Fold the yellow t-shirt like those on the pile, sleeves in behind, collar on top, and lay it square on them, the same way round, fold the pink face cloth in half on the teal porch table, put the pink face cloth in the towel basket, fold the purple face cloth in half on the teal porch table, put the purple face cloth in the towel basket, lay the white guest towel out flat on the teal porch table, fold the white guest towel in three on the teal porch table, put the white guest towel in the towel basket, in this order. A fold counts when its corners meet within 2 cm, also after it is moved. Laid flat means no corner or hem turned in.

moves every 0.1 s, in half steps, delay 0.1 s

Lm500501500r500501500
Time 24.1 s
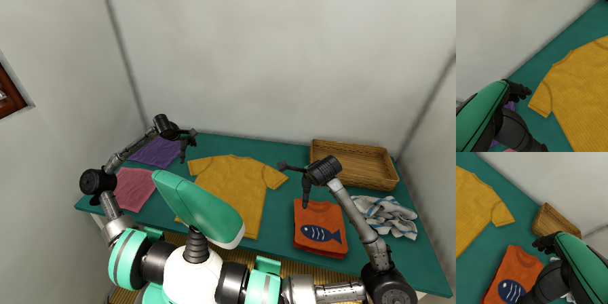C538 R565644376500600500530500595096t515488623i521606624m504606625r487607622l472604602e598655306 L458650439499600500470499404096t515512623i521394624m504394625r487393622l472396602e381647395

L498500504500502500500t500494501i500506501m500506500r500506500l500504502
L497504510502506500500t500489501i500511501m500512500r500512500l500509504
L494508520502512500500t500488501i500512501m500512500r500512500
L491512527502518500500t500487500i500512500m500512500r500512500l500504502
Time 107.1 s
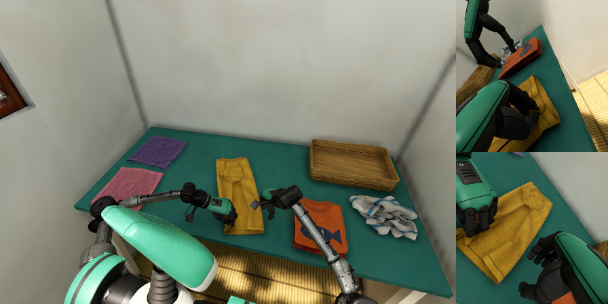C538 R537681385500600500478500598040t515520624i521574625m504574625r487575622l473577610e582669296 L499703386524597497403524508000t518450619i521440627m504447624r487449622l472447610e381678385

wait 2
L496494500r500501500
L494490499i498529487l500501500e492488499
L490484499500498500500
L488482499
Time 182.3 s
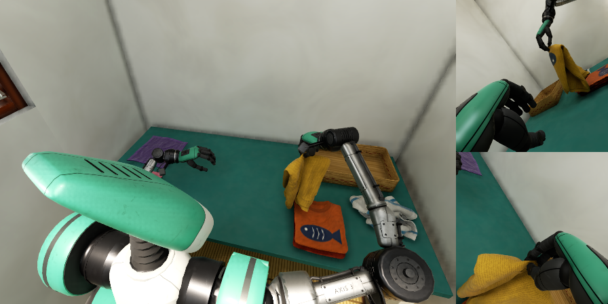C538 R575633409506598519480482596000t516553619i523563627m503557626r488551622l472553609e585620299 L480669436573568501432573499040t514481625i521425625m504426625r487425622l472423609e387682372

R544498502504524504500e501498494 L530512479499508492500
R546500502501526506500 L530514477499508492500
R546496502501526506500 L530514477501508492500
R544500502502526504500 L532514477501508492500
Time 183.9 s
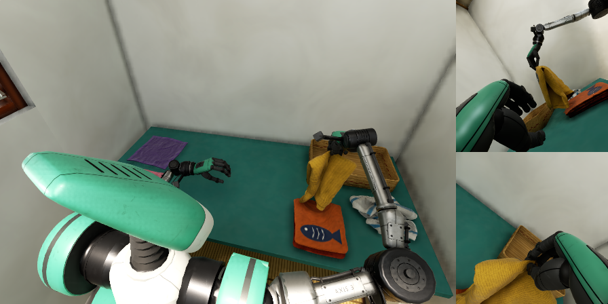C538 R597633411504598520523480595000t516553619i523563627m503557626r488551622l472553609e585620299 L495675425581557490443582507040t514481625i521425625m504426625r487425622l472423609e398688368

hold
hold
hold
hold
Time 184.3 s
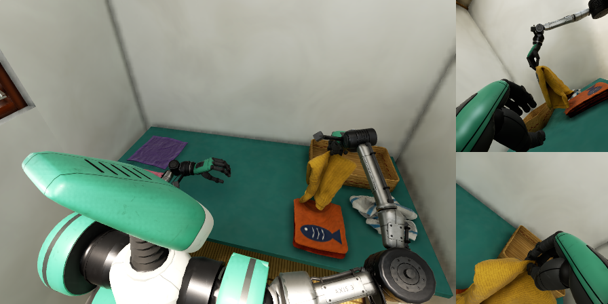C538 R597633411504598520523480595000t516553619i523563627m503557626r488551622l472553609e585620299 L495675425581557490443582507040t514481625i521425625m504426625r487425622l472423609e398688368

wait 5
R496498504 L494498499
R489498509502500500500 L490498501
R481498514 L484496503
R474498520502502498500 L478496504500498500500
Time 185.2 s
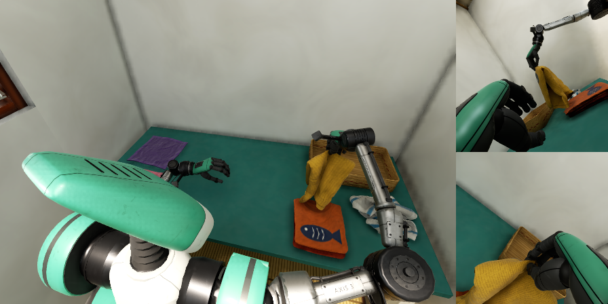C538 R595633413504598521522479595000t516553619i523563627m503557626r488551622l472553609e585620300 L494675425581557490443582507040t514481625i521425625m504426625r487425622l472423609e397688368

R470498525504502498500 L473496506
R465500529504500498500e494492518 L469496505
R465498531504500498500e494490522 L469496505
R463498533504500498500e494490524 L469498505500498500500
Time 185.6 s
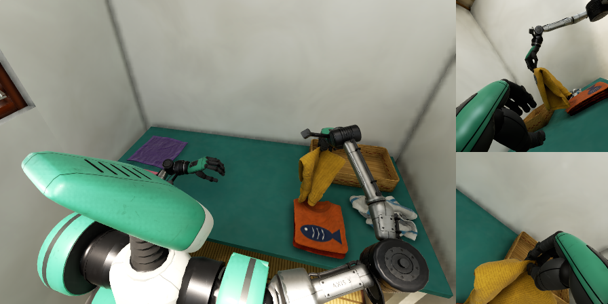C538 R588633419506597523523476594000t516553619i523563627m503557626r488551622l472553609e584618304 L487674426581557491443582507040t514481625i521425625m504426625r487425622l472423609e393688367

R463500533504500498500 L469498505
R463496533506500499500 L469494507
R465498531 L469498505
R465498533504500500500 L472500503500498500500
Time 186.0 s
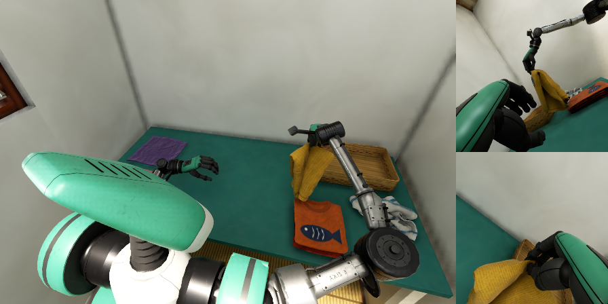C538 R580633426506596526522473594000t516553619i523563627m503557626r488551622l472553609e583617309 L481674427581557491443582506040t514481625i521425625m504426625r487425622l472423609e390687366

R465498533504500498500 L471498505
R465500533506500499500 L471498505e480496498
R467500533 L471498505e480496498
R467500533504500500500e487488529 L471500505500498500500e482498496
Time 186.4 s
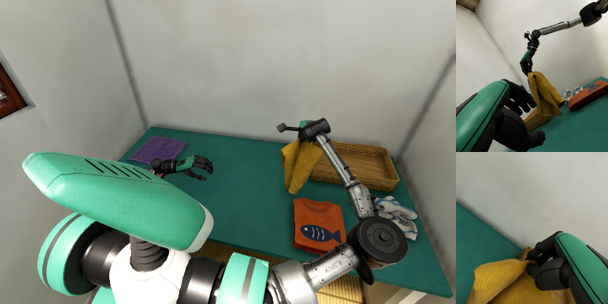C538 R572633434507595529522470593000t516553619i523563627m503557626r488551622l472553609e580617316 L475674428582557492443582506040t514481625i521425625m504426625r487425622l472423609e386687365

R467498533504502498500 L473500506
R465498533504502498500 L474500504500498502500
R465500533504500498500 L474498504500496502500
R467502535504500498500 L476498504500496502500
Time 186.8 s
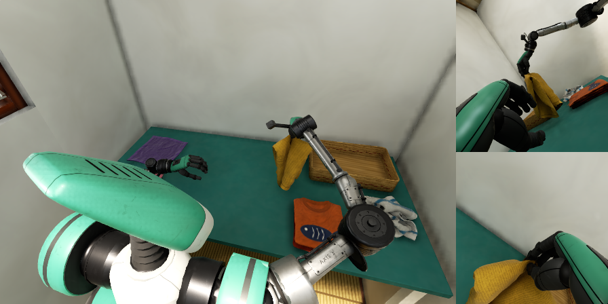C538 R565633441508595532522467592000t516553619i523563627m503557626r488551622l472553609e577615322 L469674430581558494442581504040t514481625i521425625m504426625r487425622l472423609e382687364

R467504535504500498500 L478500504
R469502535504500500500 L476502504500498502500
R469502535504500500500 L476500504500496502500
R469502535504500498500 L476498504
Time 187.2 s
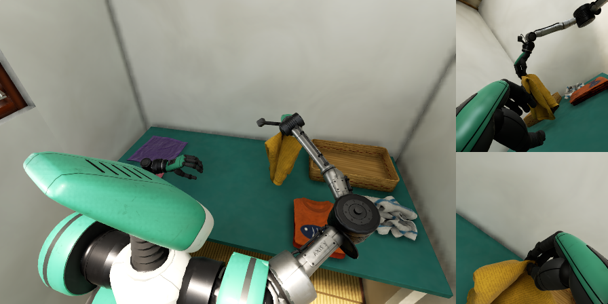C538 R557634450508594534522465591000t516553619i523563627m503557626r488551622l472553609e573615329 L463674431581559496441581503040t514481625i521425625m504426625r487425622l472423609e380686363

R467504535504500498500 L476500504500498500500
R467506535504500498500e475494532 L476502504500498502500
R469506535504500498500 L476502504500496502500
R469504533506500499500 L476500504
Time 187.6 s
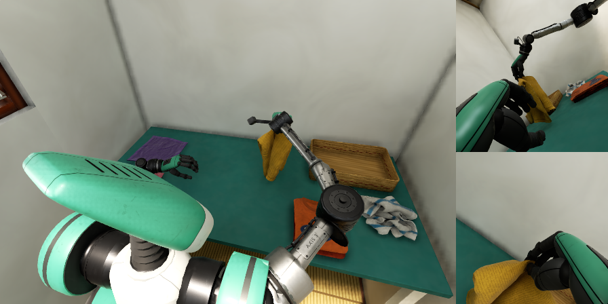C538 R551635457509593537521462590000t516553619i523563627m503557626r488551622l472553609e567614336 L458674432580560498440580502040t514481625i521425625m504426625r487425622l472423609e377685361

R469510533 L476500504500496502500
R469512533504502498500 L476500504
R471520528504502498500 L476504502500496502500
R476526518504500500500 L476506502500494502500
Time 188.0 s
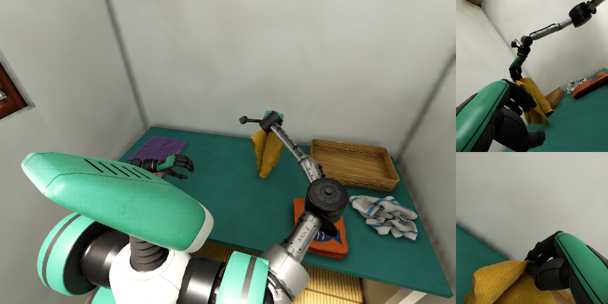C538 R544638464510592539522460589000t516553619i523563627m503557626r488551622l472553609e562615342 L453675432579561500439579500040t514481625i521425625m504426625r487425622l472423609e374685360

R484534503 L482506500502494502500
R489542489498500500500 L488506499
R493544483e511508493 L492506497500498500500
R492544481496500502500 L494506497500496500500
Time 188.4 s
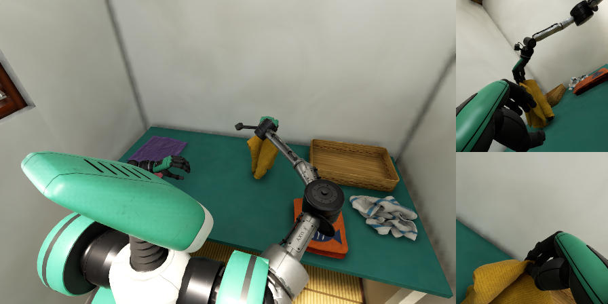C538 R541647463510592539521460589000t516553619i523563627m503557626r488551622l472553609e563618342 L450676433579561502439579498040t514481625i521425625m504426625r487425622l472423609e373685358

R490540479496500502500 L496506498
R492538475496500502500 L496504496500498500500
R491536471494500501500 L498504496
R491534465494500501500 L498504496
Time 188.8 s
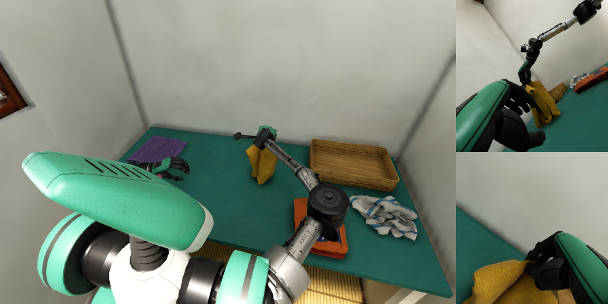C538 R539656458508593536522463591000t516553619i523563627m503557626r488551622l472553609e566621340 L449678432579561504439579497040t514481625i521425625m504426625r487425622l472423609e372686356

R489530463496500502500
R490528461496500502500 L500502496
R488524461496500502500e516498481 L500502496
R490522461494500501500 Le492496499
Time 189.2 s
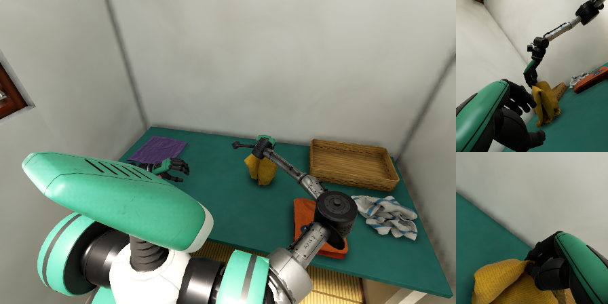C538 R537662449508594533522466592000t516553619i523563627m503557626r488551622l472553609e570622336 L449678431579561504439579497040t514481625i521425625m504426625r487425622l472423609e372687355

R491518463 L498500498
R491514469
R494512475498500502500
R495506484 L500500498
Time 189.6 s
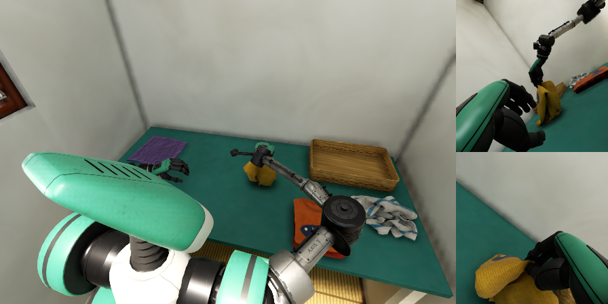C538 R535666442507595531522468592000t516553619i523563627m503557626r488551622l472553609e573623332 L449678431579561504439579497040t514481625i521425625m504426625r487425622l472423609e371686355

R497504490498500500500
R498500496
hold
hold
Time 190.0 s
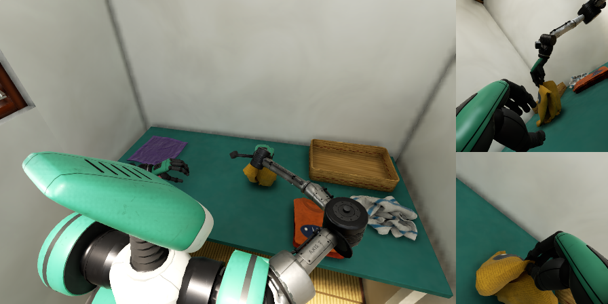C538 R535666441507595530522469593000t516553619i523563627m503557626r488551622l472553609e573623331 L449679431579561504439579497040t514481625i521425625m504426625r487425622l472423609e371686355

hold
R497500494
R495504488
R494506477
R493508471
